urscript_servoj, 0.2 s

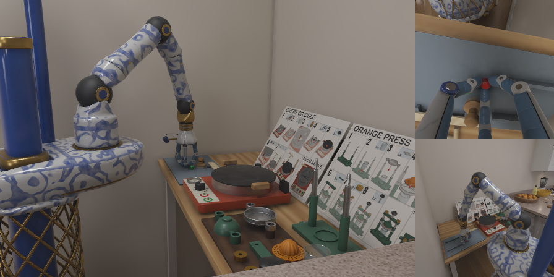R joints -8 46 4 113 -8 22 -30, 468 83 26, 0 0 -100, 67 74 0, 15, tips 0 -15 147, 14 9 147, -13 8 147. Torso joints 576. Base. Camera -349 -1110 462, 60 77 -22, 79 -62 0
servoj([-0.1439, 0.7993, 0.0678, 1.9725, -0.1339, 0.3777, -0.5220])
rq_move(228)
set_thumb([0.000, -0.015, 0.147])
set_index([0.014, 0.009, 0.147])
set_middle([-0.013, 0.008, 0.147])
set_torso([0.576])
set_base([0.000, 0.000, 0.0000])

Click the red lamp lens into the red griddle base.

servoj([-0.1442, 0.7969, 0.0675, 1.9746, -0.1342, 0.3770, -0.5219])
rq_move(255)
set_thumb([0.000, -0.008, 0.143])
set_index([0.005, 0.003, 0.142])
set_middle([-0.003, 0.002, 0.142])
set_base([0.000, 0.000, 0.0001])
